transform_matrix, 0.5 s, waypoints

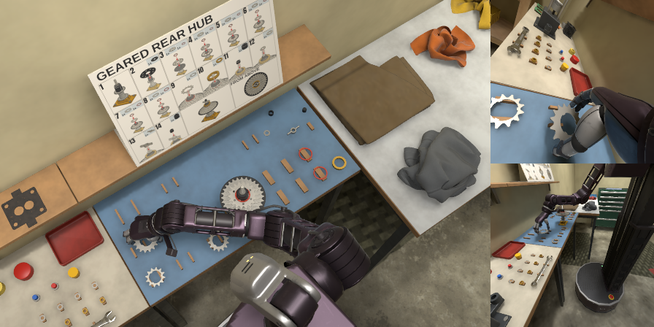R 486 66 858, 3 2 -100, 68 73 3, 64, tips 12 0 105, 20 76 105, 5 77 105, -8 34 51, -18 33 47. Base. Camera 14 114 2256, 30 -26 -92, -67 -74 -1
matrix: -0.734 0.679 0.030 0.486 0.679 0.734 0.015 0.066 -0.011 0.031 -0.999 0.858; gripper: 0.064; thumb: 0.012 0.000 0.105; index: 0.020 0.076 0.105; middle: 0.005 0.077 0.105; ring: -0.008 0.034 0.051; little: -0.018 0.033 0.047
base: 0.000 0.000 0.000

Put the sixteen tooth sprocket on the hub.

matrix: -0.730 0.679 0.076 0.431 0.682 0.731 0.015 -0.088 -0.045 0.063 -0.997 0.962; gripper: 0.050; thumb: 0.012 0.006 0.105; index: 0.019 0.073 0.105; middle: 0.005 0.074 0.105; ring: -0.008 0.035 0.051; little: -0.017 0.033 0.047
